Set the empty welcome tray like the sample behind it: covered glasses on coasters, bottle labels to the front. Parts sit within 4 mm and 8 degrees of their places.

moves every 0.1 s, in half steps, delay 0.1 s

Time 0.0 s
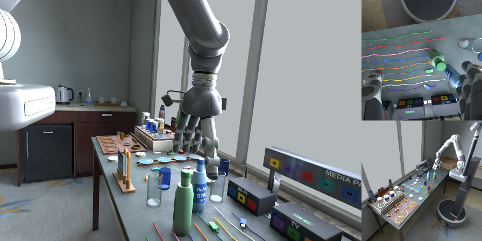C509 R512543377500600500472500596152t500408676i530590678m500590678r470590678e449399362

hold
B500500502
B500500508
B500500516
B500500524
R500500502 B500500532
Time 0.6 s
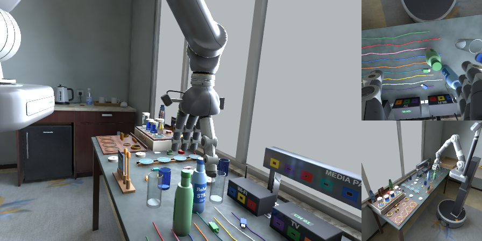C509 R511543381500600500468500595152t500408676i530590678m500590678r470590678e449399363

B500500539
B500500545
B500500552
R498500502 B500500557
B500500563
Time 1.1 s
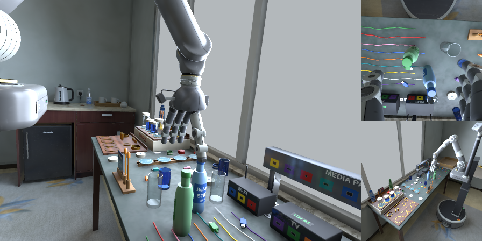C509 R504543403500600500453500588152t500408676i530590678m500590678r470590678e446399374

B500500567
B500500571
B500500575
B500500577
B500500579
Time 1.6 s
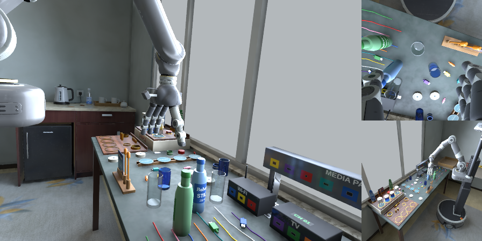C509 R485543434500600500430500572152t500408676i530590678m500590678r470590678e437399390

B500500580
B500500581
B500500580
B500500579
B500500577
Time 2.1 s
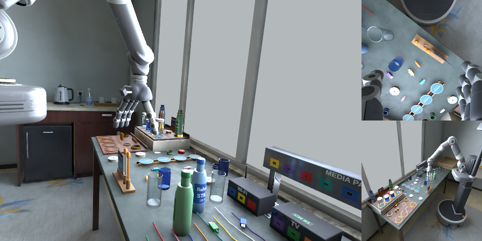C509 R453543461500600500412500547152t500408676i530590678m500590678r470590678e422399405

B500500575
B500500571
B500500566
B500500562
B500500556
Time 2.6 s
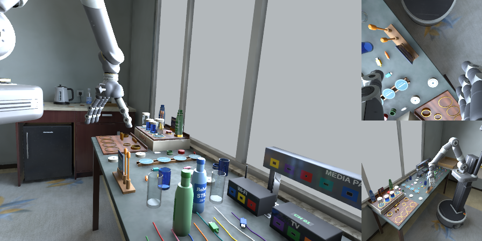C509 R420543477500600500402500521152t500408676i530590678m500590678r470590678e405399414

B500500550
B500500544
B500500537
R502500500 B500500529
B500500522
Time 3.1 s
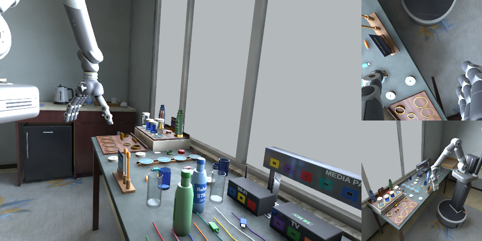C509 R397543481500600500400500503152t500408676i530590678m500590678r470590678e392399417

B500500515
R502500500 B500500507
B503500502
B510500500
B519500499
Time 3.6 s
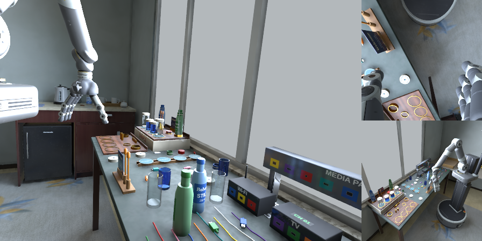C509 R392543483500600500400500499152t500408676i530590678m500590678r470590678e389399418

B529500499
R500500502 B537500500
B544500500
B551500500
B556500500
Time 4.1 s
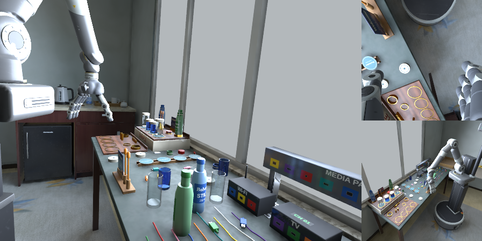C509 R392542502500600500400500500152t500408676i530590678m500590678r470590678e389399435

B561500500
B565500500
B567500500
B567500499
B566500499
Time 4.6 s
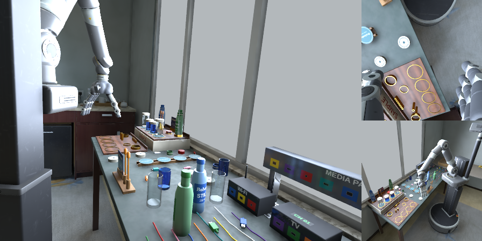C509 R392543538500600500400500500152t500408676i530590678m500590678r470590678e389399469

B565500500
B562500500
B558500500
B552500500
B546500500
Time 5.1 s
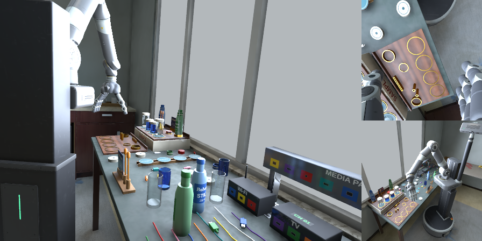C509 R392543573500600500400500500152t500408676i530590678m500590678r470590678e389399505

B539500500
B531500500
B523500500
B514500500
B505500499
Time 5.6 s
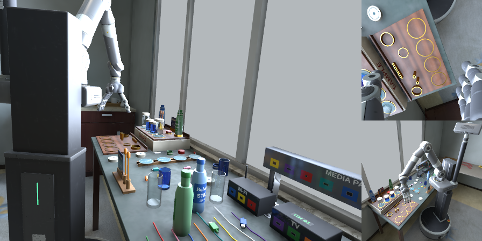C509 R392543591500600500400500500152t500408676i530590678m500590678r470590678e389399525

B500500494
B499500484
B500500473
R504502501 B500500463
B500500453
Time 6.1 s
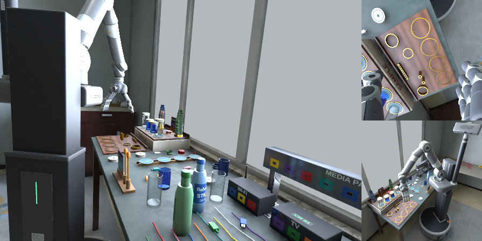C509 R400543590500600500400500506152t500408676i530590678m500590678r470590678e392399526

B500500445
R502498500 B500500439
B500500433
B500500428
B500500425
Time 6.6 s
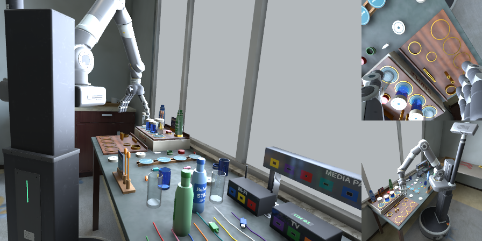C509 R431542582500600500404500529152t500408676i530590678m500590678r470590678e407399522

B500500423
B500500424
B500500425
R500500498 B500500428
B500500432
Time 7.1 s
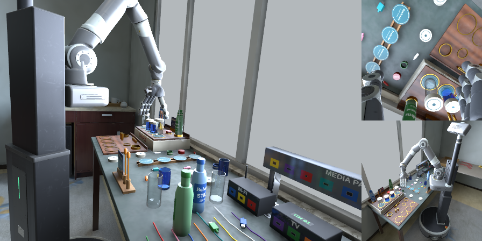C509 R465542562500600500417500555152t500408676i530590678m500590678r470590678e424399512

R500500500 B500500438
B500500445
R498500502 B500500453
B500500462
B500500472
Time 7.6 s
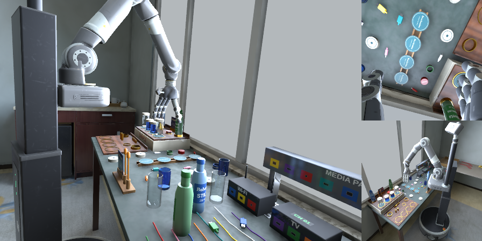C509 R485543542500600500431500572152t500408676i530590678m500590678r470590678e435399501

B500500482
R498500502 B500500492
hold
hold
hold
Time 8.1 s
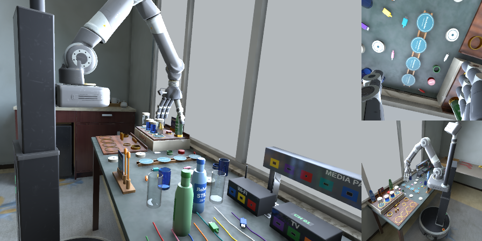C509 R489543537500600500434500575152t500408676i530590678m500590678r470590678e438399497

hold
R497504493500502500500t500507500i500493500m500493500r500493500
R494512487t500512500i500488500m500488500r500488500
R491538482502504500500i500489500m500489500r500489500
R489568478502508500500t500509499i500490499m500490499r500490499
R490588476500508502500t500507499i500489499m500489499r500489499
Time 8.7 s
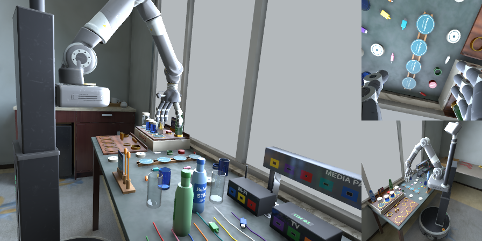C509 R487549534500600501436499577136t500419676i530578679m500578679r470578679e439400498

R490596476500508500500t500507500i500489500m500489500r500489500
R488602476502510500500t500507500i500488500m500488500r500488500
R489602478502510500500t500507500i500487500m500487500r500487500
R493600483502510500500t500508500
R494594487502508500500t500508499i500495500m500495500r500495500
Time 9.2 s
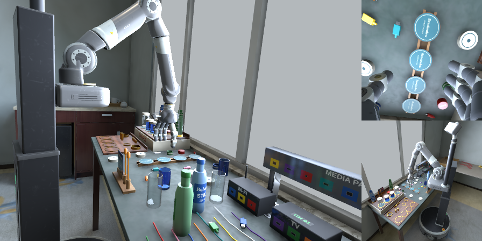C509 R484577528498600501444498583108t500429676i530560678m500560678r470560678e454414505

R495576491502506498500t500509499i500498500m500498500r500498500
R497554495502504498500t500510499
R498526500t500503500i500496500m500496500r500496500
R500506500t500502500i500499500m500499500r500499500
R500500500t500503500i500498500m500498500r500498500
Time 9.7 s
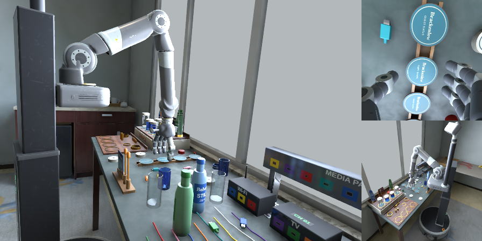C509 R483592527499600502447497585094t500439676i530555678m500555678r470555678e464428509

Rt500512500i500495500m500495500r500495500
R500502500t500503500i500501500m500501500r500501500
R500514500
R500526502t500499500i500501500m500501500r500501500
R500530502
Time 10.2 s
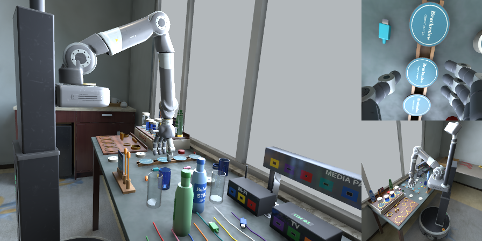C509 R483594527499600502447497585088t500443676i530555678m500555678r470555678e465429509

R500526502
R500514502
hold
hold
Rt500504500i500496500m500496500r500496500
Rt500512500i500488500m500488500r500488500
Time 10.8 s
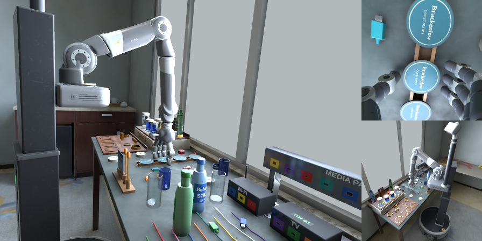C509 R483599527499600502447497585087t500444676i530554678m500554678r470554678e467434511

Rt500512500i500488500m500488500r500488500
Rt500501500i500499500m500499500r500499500
Rt500502500i500502500m500499500r500502500
Rt500504500i500502500m500497500r500502500
hold
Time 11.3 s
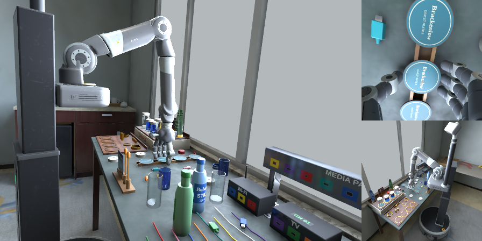C509 R483599527499600502447497585076t500450676i530547678m500549678r470547678e467433511

Rt500506500i500497500m500494500r500497500
hold
Rt500506499m500493499
Ri500498500m500492499r500498500
R500496500498502500500
R498478502498506500500
R489458508500510500500
R466446523500520500500
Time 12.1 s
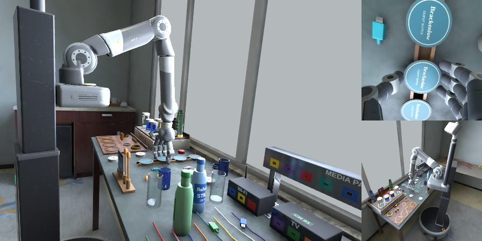C509 R483597527499600502449498586075t500452676i530544678m500550678r470544678e465432512

R443444539500528500500
R426456553500532500500
R418470557500534500500
R415480559500534500500
R415486561500534502500
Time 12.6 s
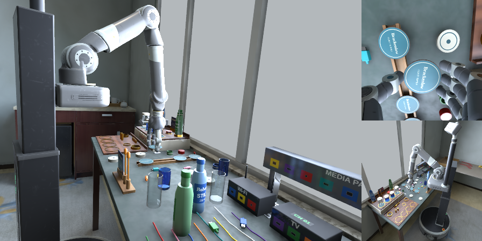C509 R467584539500600503473498596075t500452676i530544678m500550678r470544678e449419520

R413490561500534502500
R413494563500534500500e412496556
R413498563500534500500e406500553
R411500562500532500500
R413502561500532500500
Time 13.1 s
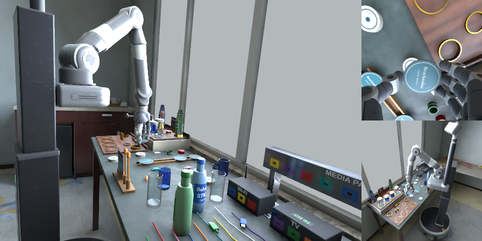C509 R443582556500600502507498600075t500452676i530544678m500550678r470544678e425417535

R413502561500534500500
R411504560502534500500
R413506563502532500500
R413510561500532500500
R413510561500534500500
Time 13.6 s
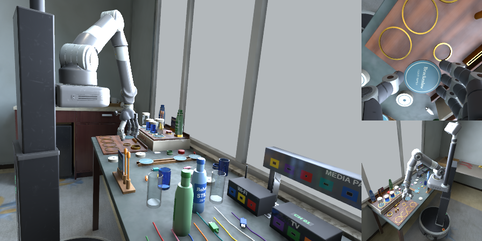C509 R418583574501600502539497592075t500452676i530544678m500550678r470544678e397421545

R413512561502534500500
R413514561502534500500
R415516559500534500500e394548505
R415518561500532500500
R418522557502532500500
